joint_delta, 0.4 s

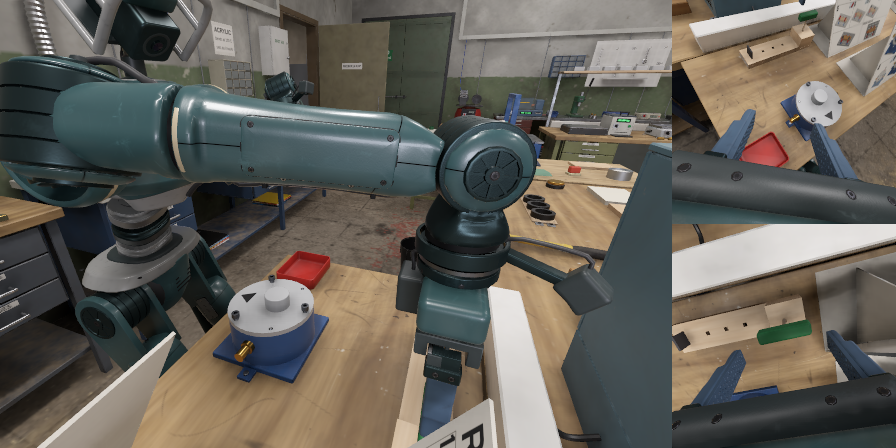R joints 105 39 -117 49 -70 84 18, 599 -392 184, 1 -1 -100, -20 -98 1, 96. L joints 68 35 -47 138 -108 86 38, 362 21 288, 39 -60 -70, -81 -58 5, 66. Torso joints 439. Base. Camera 534 -627 443, -14 90 -40, 99 16 0

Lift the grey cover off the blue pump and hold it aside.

R503499501497501505498500 L523323341404375543575500 B500500500
